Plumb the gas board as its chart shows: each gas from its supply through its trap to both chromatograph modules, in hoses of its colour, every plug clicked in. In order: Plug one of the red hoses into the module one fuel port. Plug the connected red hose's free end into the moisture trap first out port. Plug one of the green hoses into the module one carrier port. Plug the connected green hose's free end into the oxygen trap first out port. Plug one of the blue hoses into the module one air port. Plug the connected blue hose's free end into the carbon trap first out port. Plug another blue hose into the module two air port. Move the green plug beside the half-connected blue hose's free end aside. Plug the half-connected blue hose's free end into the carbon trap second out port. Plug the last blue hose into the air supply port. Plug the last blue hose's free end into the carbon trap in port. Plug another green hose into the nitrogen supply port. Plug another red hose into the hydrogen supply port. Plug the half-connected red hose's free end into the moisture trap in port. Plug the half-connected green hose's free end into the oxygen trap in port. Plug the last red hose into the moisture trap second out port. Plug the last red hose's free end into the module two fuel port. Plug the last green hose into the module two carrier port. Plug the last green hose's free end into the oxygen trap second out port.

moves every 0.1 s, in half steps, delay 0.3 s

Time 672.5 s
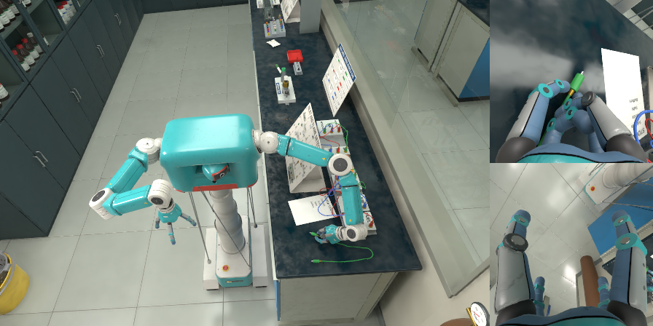C548 R409764410499600501600501504126t500427623i572500623m500572623r428500623e346742423 L559843437438571533438429534000t500482596i512500624m500517568r489500624e578760474

hold
hold
hold
Li502500500r496500500
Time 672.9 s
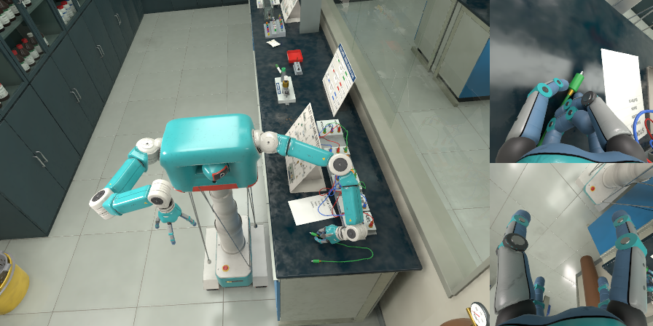C548 R409764410499600501600501504126t500427623i572500623m500572623r428500623e346742423 L559843437438571533438429534000t500483596i515500626m500517568r486500626e578760475

Li503500500r493500500
Li505500500r490500500
Li506500501r489500501
Li506500502r491500502
Lr495500503
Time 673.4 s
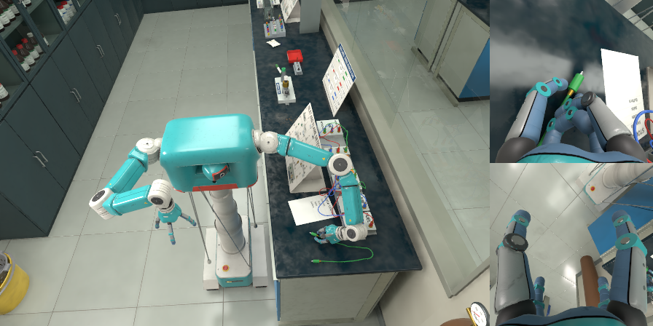C548 R409764410499600501600501504126t500427623i572500623m500572623r428500623e346742423 L559843437438571534438429534000t500482596i516500625m500517568r482500625e578760475

hold
hold
Li497500499r506500499
Li494500499r510500498
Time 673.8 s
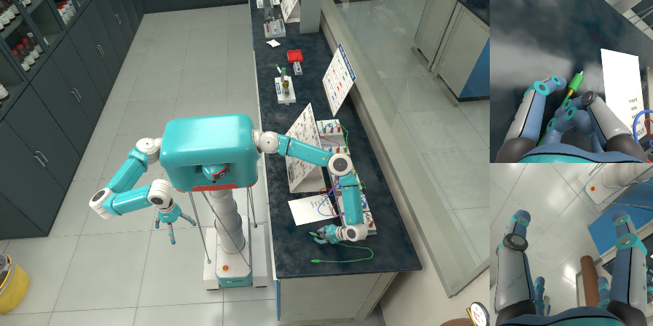C548 R409764410499600501600501504126t500427623i572500623m500572623r428500623e346742423 L559843437438571534438429534000t500482596i520500626m500517568r478500627e578760474

Li491500498r513500497
Li491500498r514500497
L499498502i494500499r507500499
L502484501i498500500r497500501
L504468500i505500502r492500502e503474503
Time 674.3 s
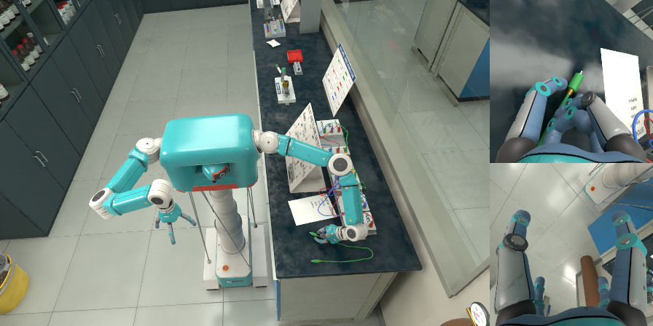C548 R409764410499600501600501504126t500427623i572500623m500572623r428500623e346742423 L559843437438571534438429534000t500482596i515500625m500517568r488500625e578760474

L508468497i506500501r491500501
L509478495i507500499r493500499
L510488496i506500498r495500498
L508494497i504500498
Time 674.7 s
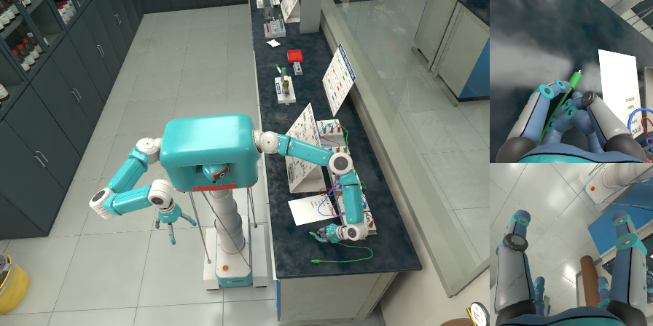C548 R409764410499600501600501504126t500427623i572500623m500572623r428500623e346742423 L559839437438571533438429534000t500482596i513500626m500517567r487500626e579757475

L503496499
L502496501
hold
hold
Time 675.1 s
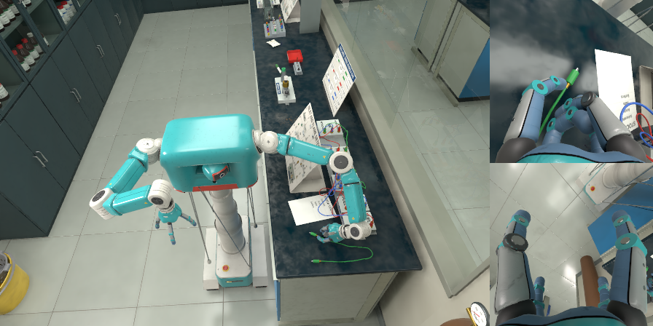C548 R409764410499600501600501504126t500427623i572500623m500572623r428500623e346742423 L561837436438571533438429534000t500483596i519500624m500517568r481500624e579757474

L491500505500498500500
L485504509500496500500
L487510510500496500500
L490514509
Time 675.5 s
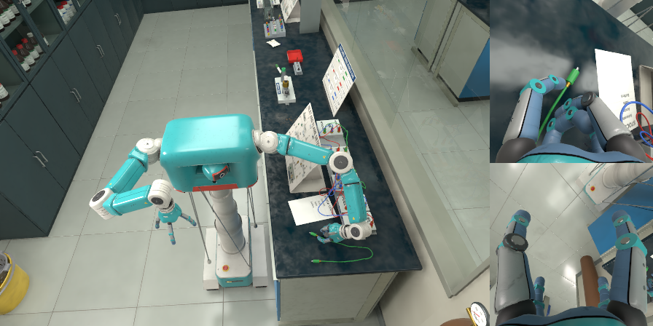C548 R409764410499600501600501504126t500427623i572500623m500572623r428500623e346742423 L561837436438571533438429534000t500482596i520500624m500517568r481500624e579757475

L491518505500498500500
L494518504
L497514503
L499512502
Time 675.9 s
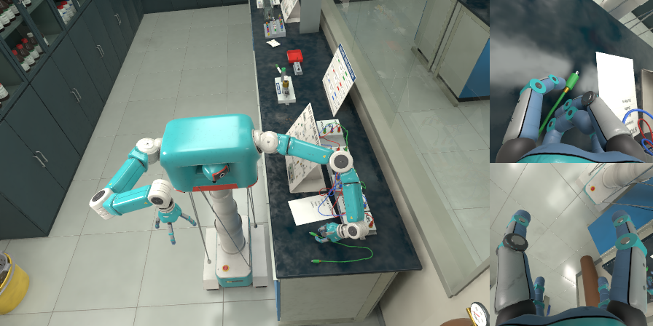C548 R409764410499600501600501504126t500427623i572500623m500572623r428500623e346742423 L559840437437571532437429532000t500482596i520500624m500517568r481500624e579758475

hold
hold
Lr499500499
Li501500499r498500499
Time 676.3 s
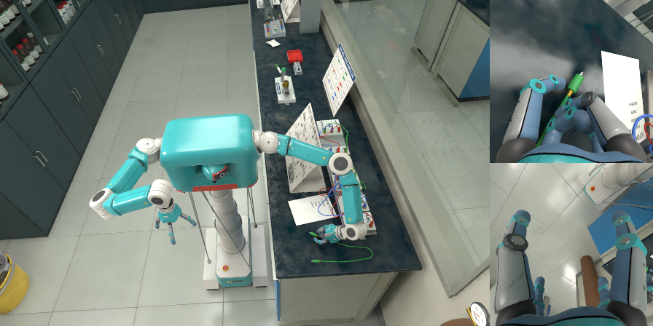C548 R409764410499600501600501504126t500427623i572500623m500572623r428500623e346742423 L558843438437571532437429532000t500482596i520500623m500517568r481500623e579759475

hold
L501498503i502500499r499500500
L501496503i502500500r500500501
Li501500501
L500496500i500500501
Li499500501r501500501
Lr501500500
Li491500500r509500500
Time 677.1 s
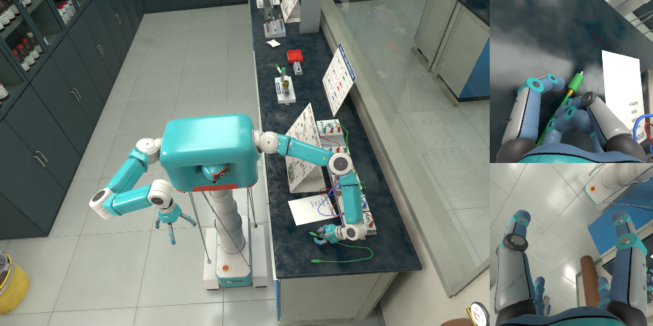C548 R409764410499600501600501504126t500427623i572500623m500572623r428500623e346742423 L558843438437571532437429532000t500483596i521500623m500517568r480500623e579759475

Li490500500r510500500
Li490500500r510500500
Li491500499r510500499
L499498502r510500499
Lr510500498
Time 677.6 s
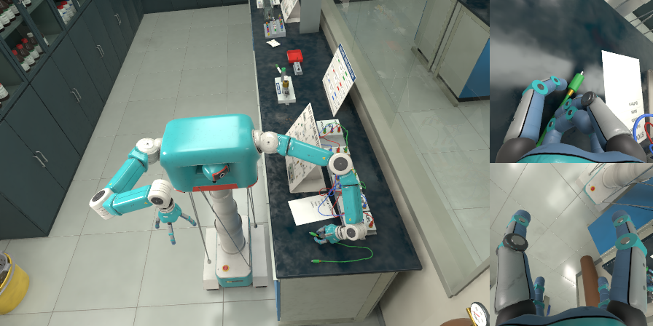C548 R409764410499600501600501504126t500427623i572500623m500572623r428500623e346742423 L558843438437571532437429532000t500482596i513500624m500517568r488500624e579759475

Li495500499r511500497
Li492500497r511500495
Li489500496r509500494
Li486500493r501500497
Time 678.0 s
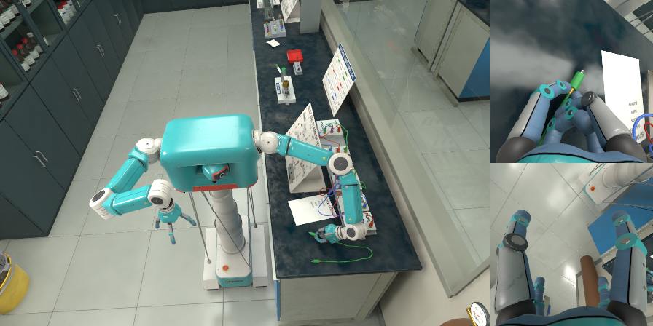C548 R409764410499600501600501504126t500427623i572500623m500572623r428500623e346742423 L558843438437571532437429532000t500483596i510500624m500517568r494500625e579759475

Li483500491r495500499
Li482500489r494500499
Lr498500498
Li489500492r505500496
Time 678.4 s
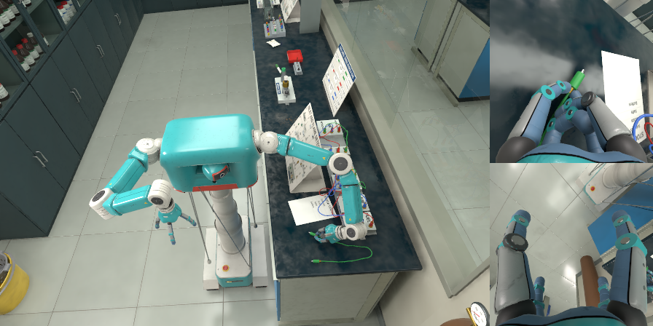C548 R409764410499600501600501504126t500427623i572500623m500572623r428500623e346742423 L558843438437571532437429532000t500482596i508500624m500517568r492500625e579759475

hold
L499492502
L499484502
L500474500
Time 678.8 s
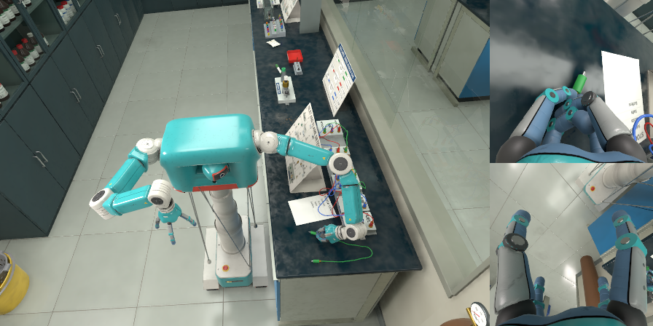C548 R409764410499600501600501504126t500427623i572500623m500572623r428500623e346742423 L558843438437571532437429532000t500482596i498500619m500517568r485500624e579759475

L500464500
L499470502
hold
hold
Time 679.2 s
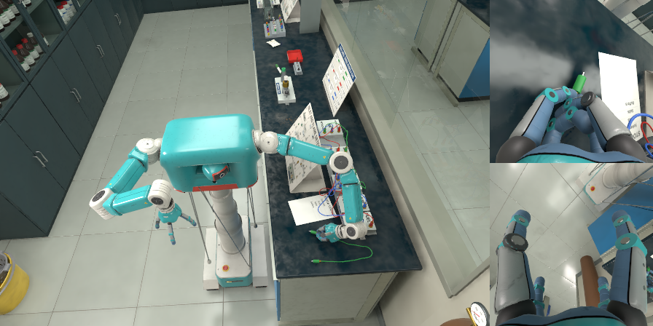C548 R409764410499600501600501504126t500427623i572500623m500572623r428500623e346742423 L558840438437571532437429532000t500482596i498500619m500517568r485500624e580756477

L500510500
L500522500
L500524500
L502518501
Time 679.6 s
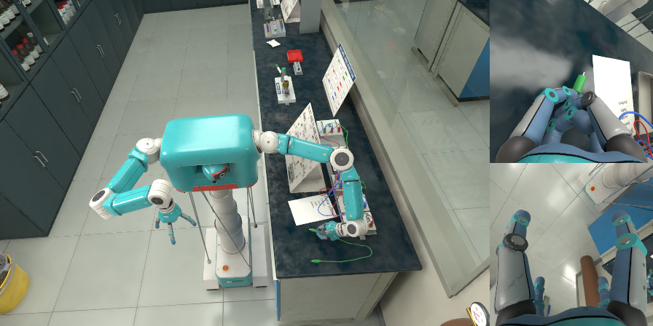C548 R409764410499600501600501504126t500427623i572500623m500572623r428500623e346742423 L558837438437571532437429532000t500483596i498500619m500517568r485500624e580756477

L500510500
L499502502500500500500
L499498502i516500508r508500497
Li522500510
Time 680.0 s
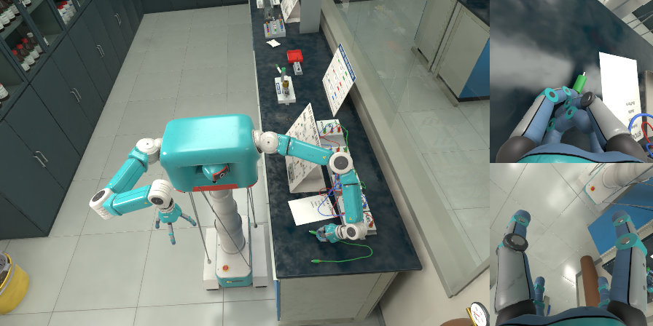C548 R409764410499600501600501504126t500427623i572500623m500572623r428500623e346742423 L558842438437571532437429532000t500483596i498500618m500516568r485500624e579759475

Li523500509r506500498
Li512500501r491500501
Li508500499
Li506500498
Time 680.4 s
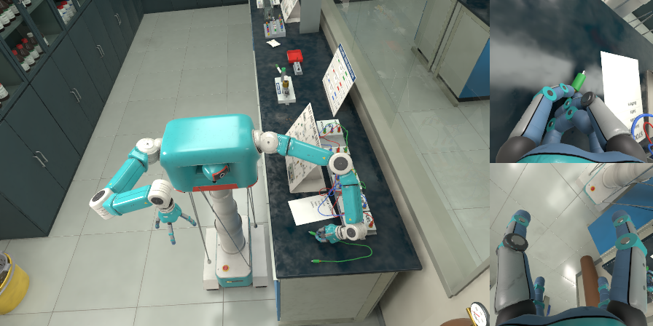C548 R409764410499600501600501504126t500427623i572500623m500572623r428500623e346742423 L558843438437571532437429532000t500482596i513500626m500517568r491500622e579759475

Li500500497
Lr497500500
hold
hold
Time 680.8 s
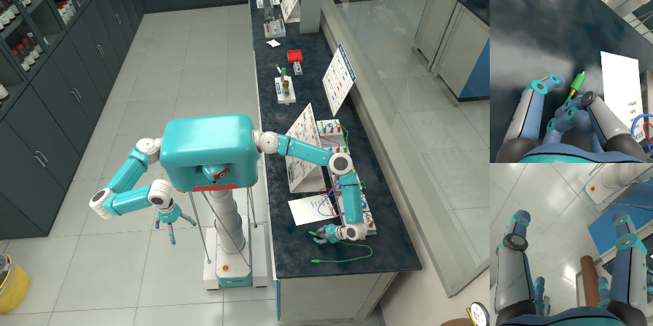C548 R409764410499600501600501504126t500427623i572500623m500572623r428500623e346742423 L558843437437571532437429532000t500482596i523500625m500517567r482500623e579759475

hold
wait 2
L502482501
L504468500
L510468498500502500500
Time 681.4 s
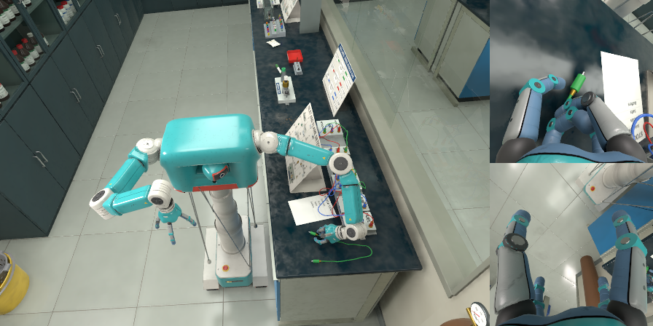C548 R409764410499600501600501504126t500427623i572500623m500572623r428500623e346742423 L558843437437571532437429532000t500482596i520500623m500517568r480500623e579759475

L510478496
L510488496
L510494498
hold
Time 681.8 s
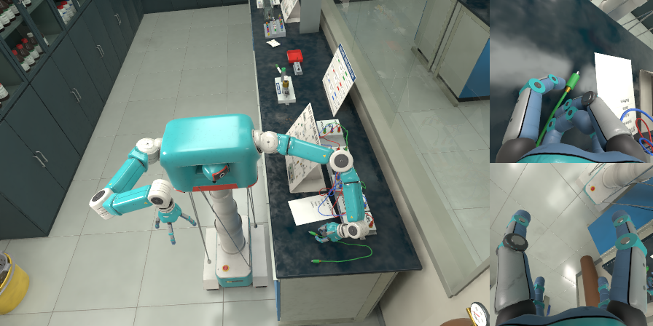C548 R409764410499600501600501504126t500427623i572500623m500572623r428500623e346742423 L560837437437571532437429532000t500482596i520500623m500517567r480500623e579756476

hold
hold
L492502508500498500500
L486506513
L487510514500496500500
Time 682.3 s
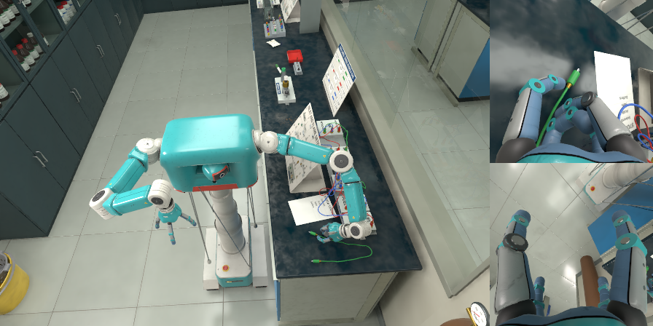C548 R409764410499600501600501504126t500427623i572500623m500572623r428500623e346742423 L561837436437571532437429532000t500482596i520500623m500517568r480500623e579757476

L491514511
L493518506
L496520505500498500500
L498516504
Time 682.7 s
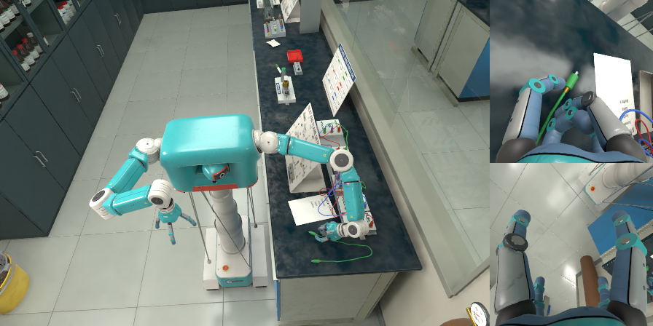C548 R409764410499600501600501504126t500427623i572500623m500572623r428500623e346742423 L559839438436571531437429531000t500482596i520500623m500517567r480500623e580757477

L499512502
L499506502
hold
hold
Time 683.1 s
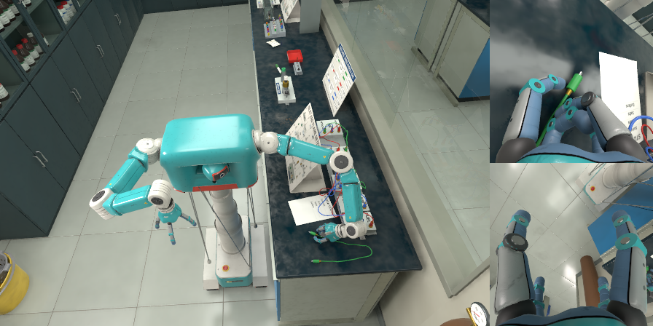C548 R409764410499600501600501504126t500427623i572500623m500572623r428500623e346742423 L558843439436570531436429530000t500483596i520500623m500517568r480500623e579759477

L499498502i501500501r500500501
hold
L500496500i501500502
hold
L499498502i501500501
Li501500500
Li503500499r508500499
Li490500500r510500500
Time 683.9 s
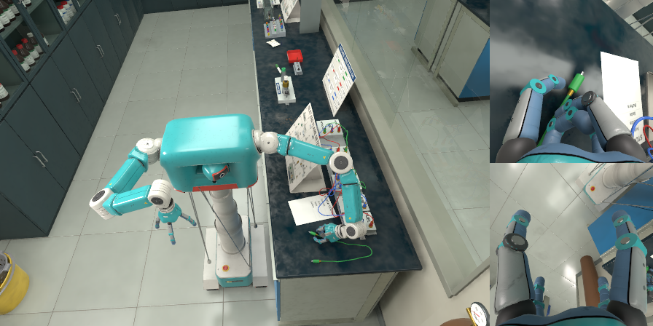C548 R409764410499600501600501504126t500427623i572500623m500572623r428500623e346742423 L558843439436571531436429530000t500483596i520500624m500517568r480500624e579759477

Lr510500500
Lr510500499
Lr509500498
Lr505500499
Lr501500499
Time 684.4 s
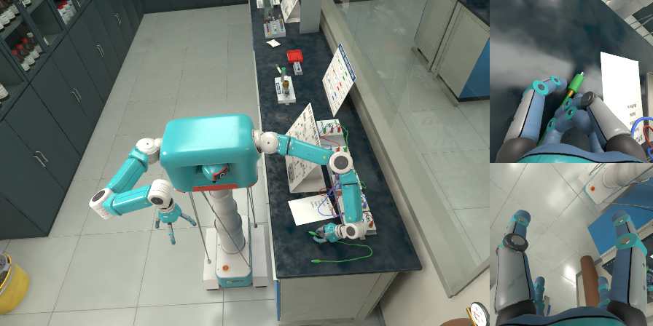C548 R409764410499600501600501504126t500427623i572500623m500572623r428500623e346742423 L558843439436570531436429530000t500482596i514500625m500517568r489500624e579759477

hold
hold
hold
hold
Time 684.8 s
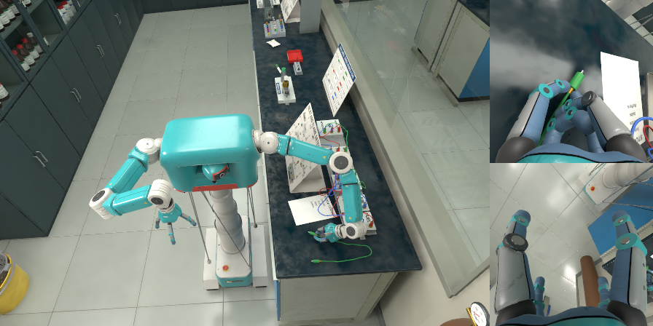C548 R409764410499600501600501504126t500427623i572500623m500572623r428500623e346742423 L558843439436570531436429530000t500482596i512500625m500517567r493500623e579759477

Li498500497r493500499
Li502500498r490500500
Li507500499r490500500
Li504500500r496500501
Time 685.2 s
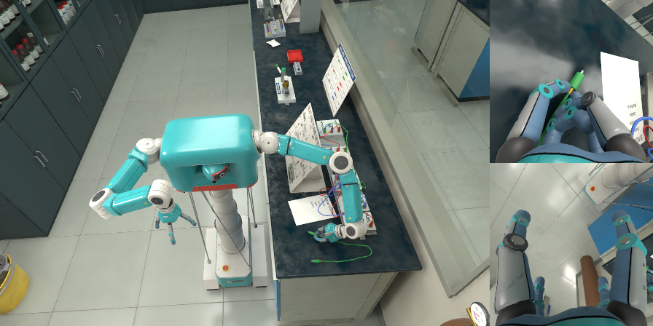C548 R409764410499600501600501504126t500427623i572500623m500572623r428500623e346742423 L558843439436570531436429530000t500482596i510500623m500517568r490500622e579759477

Lr501500500
Li499500500r503500500
Lr502500500
hold
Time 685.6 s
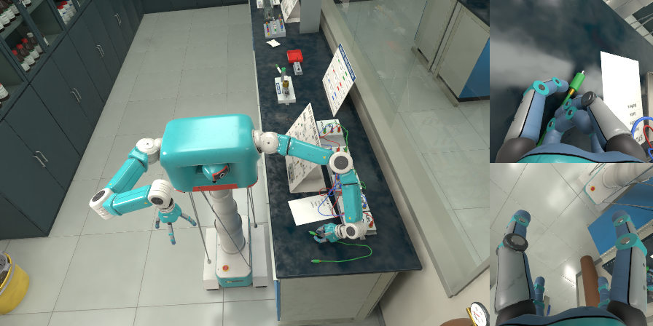C548 R409764410499600501600501504126t500427623i572500623m500572623r428500623e346742423 L558843439436571531436429530000t500482596i515500623m500517568r484500623e579759477

hold
L497498501
hold
L498496499
Le498492495
L499498502
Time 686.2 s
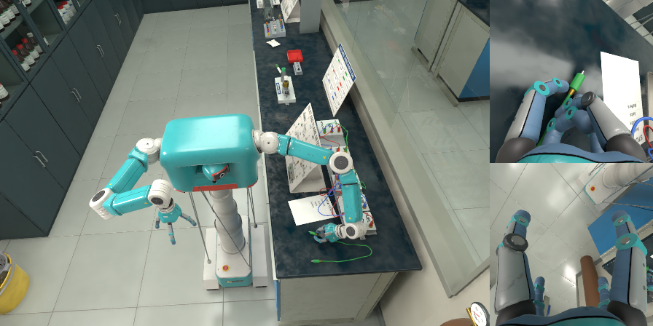C548 R409764410499600501600501504126t500427623i572500623m500572623r428500623e346742423 L557843439436570531436429530000t500483596i514500623m500517568r486500623e579759477

hold
Li493500500r507500500
hold
Li494500500r506500500
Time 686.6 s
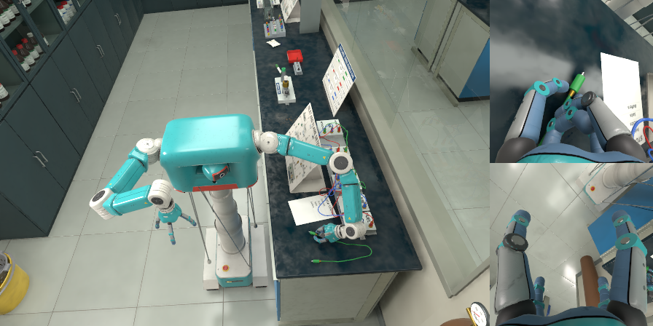C548 R409764410499600501600501504126t500427623i572500623m500572623r428500623e346742423 L557843439436570531436429530000t500482596i514500623m500517568r486500623e579758476

Lr507500499
Li496500500r508500499
Li494500499r509500498
Li491500497r510500496
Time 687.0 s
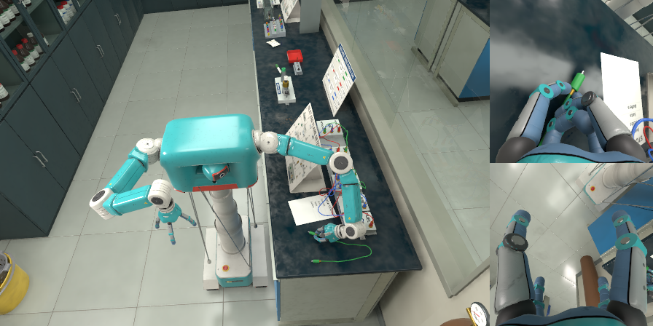C548 R409764410499600501600501504126t500427623i572500623m500572623r428500623e346742423 L557843439436570531436429530000t500483596i509500623m500517568r491500624e579758476

Li489500495r509500494
Li488500493r507500494
Li487500492r504500496
Lr504500495
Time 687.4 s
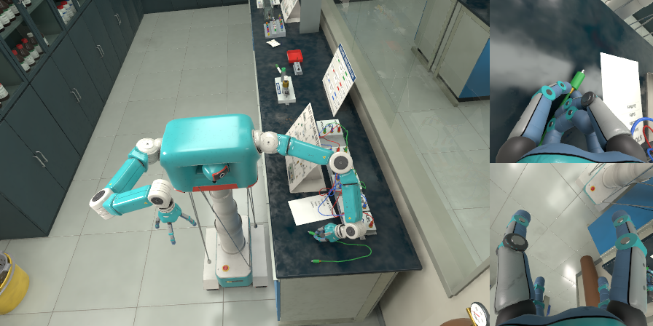C548 R409764410499600501600501504126t500427623i572500623m500572623r428500623e346742423 L557843439436570531436429530000t500482596i509500625m500517568r493500625e579758476

Li488500492r507500494
Li489500492r510500494
hold
L500494500
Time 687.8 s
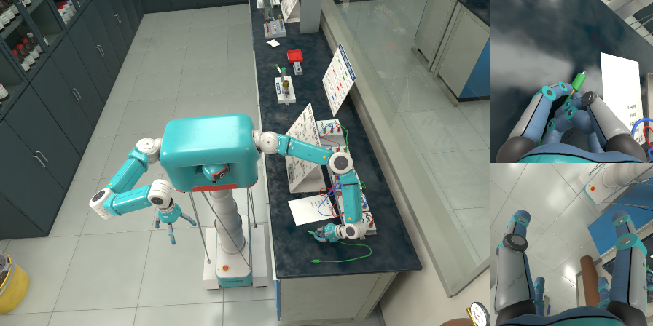C548 R409764410499600501600501504126t500427623i572500623m500572623r428500623e346742423 L557843439436570531436429530000t500482596i506500623m500517568r490500623e579758476

L500486500
L499476502
L499466502
L499468502
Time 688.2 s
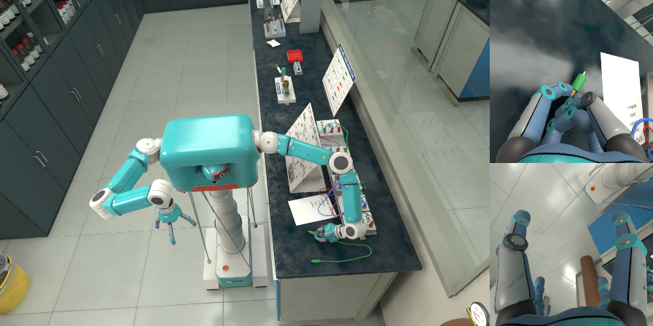C548 R409764410499600501600501504126t500427623i572500623m500572623r428500623e346742423 L557843439436570531436429530000t500482596i506500622m500517568r490500623e579758476

L502482501
L499494502
hold
hold
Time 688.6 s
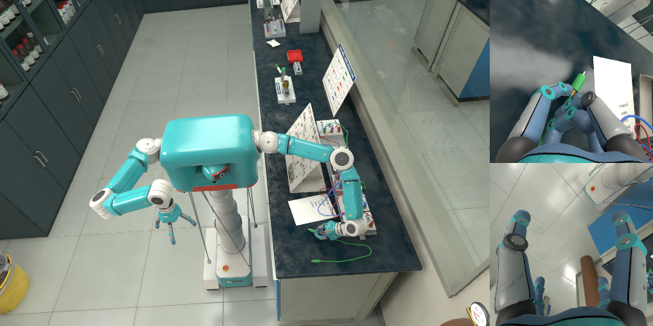C548 R409764410499600501600501504126t500427623i572500623m500572623r428500623e346742423 L557837439436571531436429530000t500482596i506500622m500517568r490500623e580754478

L502488501503500497500
L504478502509496493500
L504480500519492491500
L507490499527490487500
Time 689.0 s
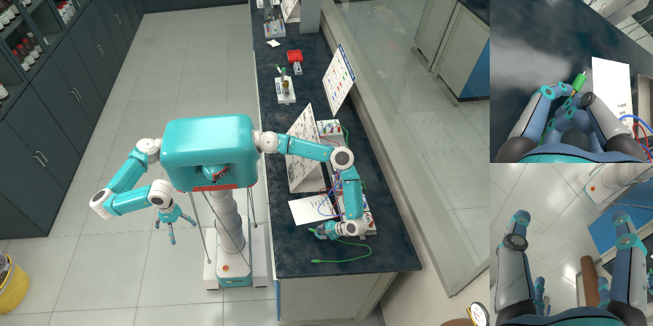C548 R409764410499600501600501504126t500427623i572500623m500572623r428500623e346742423 L557837439436571531436429530000t500483596i506500622m500516568r490500623e580754478

L510496498536486482500
L512494498543484481500
L515492500547482476500
L517492501547480470500
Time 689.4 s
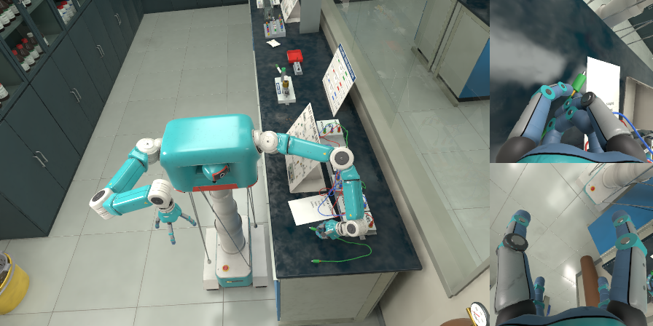C548 R409764410499600501600501504126t500427623i572500623m500572623r428500623e346742423 L559834438441570540427432510000t500482596i506500622m500517568r490500623e579754474

L521490502542480463500
L524488506536480456500
L527484509529482451500
L526482511524484447500e497466492
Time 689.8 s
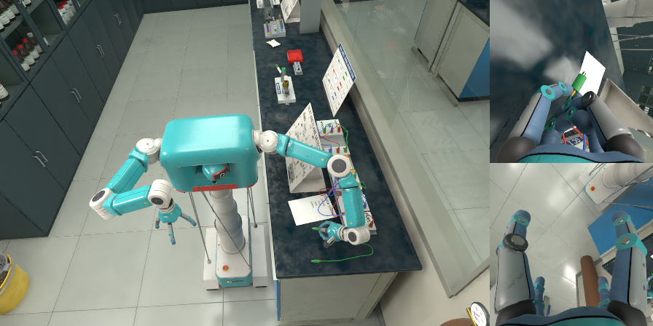C548 R409764410499600501600501504126t500427623i572500623m500572623r428500623e346742423 L562833438447565554417448481000t500482596i506500622m500517567r490500623e575756467

L528480512519484445500
L528478510513486445500
L530476506511488444500
L532470502508488445500
